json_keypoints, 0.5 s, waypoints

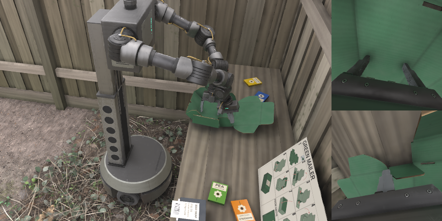R 638 -127 866, 37 -4 -93, -92 9 -37, 0. L 510 -13 817, -3 -26 -97, 100 -10 0, 92. Base. Camera 503 -1369 1948, -15 75 -65, 98 20 1
{"right": {"points": [593.4, -122.2, 977.7, 647.4, -127.8, 870.2, 628.9, -126.0, 862.7]}, "left": {"points": [512.8, 18.4, 932.7, 565.5, -18.1, 816.8, 454.1, -7.1, 816.8]}, "base": [0.0, 0.0, 0.000]}

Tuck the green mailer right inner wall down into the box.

{"right": {"points": [580.0, -117.6, 1006.4, 607.0, -120.3, 889.1, 587.2, -118.3, 886.3]}, "left": {"points": [512.3, 18.6, 921.8, 565.1, -17.7, 805.9, 453.5, -6.8, 805.9]}}
